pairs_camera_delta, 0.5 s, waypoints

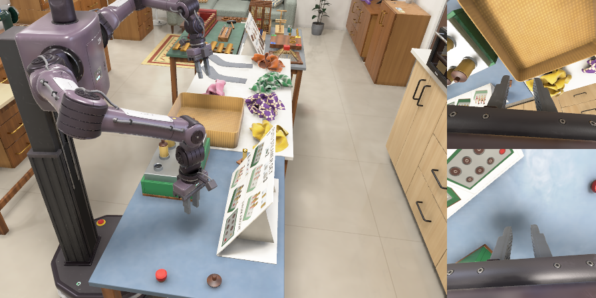R -102 183 1119, -3 81 58, -62 44 -65, 28. L -85 -329 1545, 17 89 42, 65 -43 63, 36. Base. Camera 937, 3 -81 -58

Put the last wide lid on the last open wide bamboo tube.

R: position x=+72 y=+160 z=-97 rotation rx=+0.1 ry=+0.4 rz=-0.4 | L: position x=+0 y=+0 z=+0 rotation rx=+0.0 ry=-0.1 rz=+0.1
